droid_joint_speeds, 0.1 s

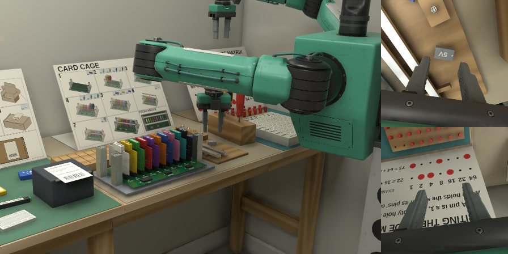R joints 122 41 -111 68 -68 100 -143, 683 -363 346, 0 0 -100, 21 98 0, 50. L joints 94 14 -101 102 -89 79 41, 500 -38 69, 0 0 -100, -73 -69 0, 41. Torso joints 568. Base. Camera -333 1298 549, 54 -79 -29, -82 -58 3

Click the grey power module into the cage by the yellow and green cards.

[0.00, 0.01, 0.00, 0.01, 0.00, 0.00, 0.01, 0.54, -0.01, 0.00, -0.01, 0.01, -0.02, -0.01, 0.01, 0.63, 0.001, 0.000, 0.000, 0.00]
